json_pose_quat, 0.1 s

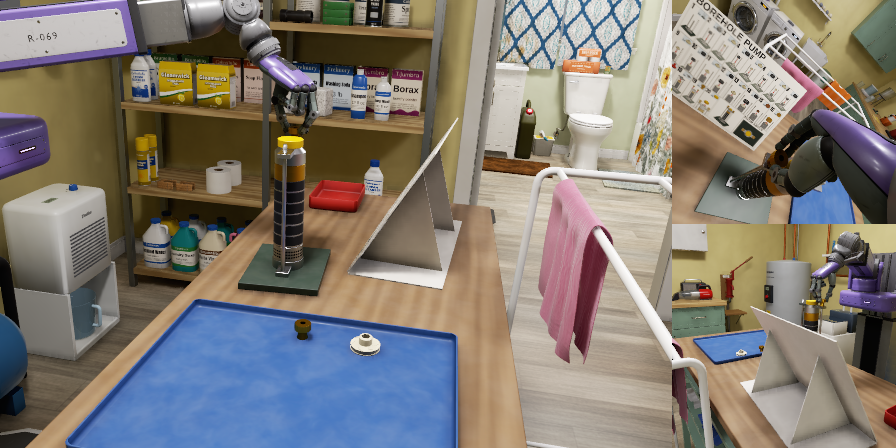R 619 267 285, -1 -1 -100, 99 -12 -1, 19, tips 15 31 122, 23 65 122, 6 64 122, -8 28 68, -16 30 58. Base. Camera 908 -838 503, -17 92 -34, 98 19 5
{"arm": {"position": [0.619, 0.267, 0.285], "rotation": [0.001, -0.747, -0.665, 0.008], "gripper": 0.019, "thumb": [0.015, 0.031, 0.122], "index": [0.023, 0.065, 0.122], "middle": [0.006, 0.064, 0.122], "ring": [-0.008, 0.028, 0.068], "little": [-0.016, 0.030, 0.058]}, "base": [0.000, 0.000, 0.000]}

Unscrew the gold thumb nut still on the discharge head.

{"arm": {"rotation": [0.001, -0.557, -0.831, 0.001], "gripper": 0.005, "thumb": [0.015, 0.045, 0.117], "index": [0.022, 0.058, 0.121], "middle": [0.006, 0.058, 0.120], "ring": [-0.008, 0.028, 0.065]}}
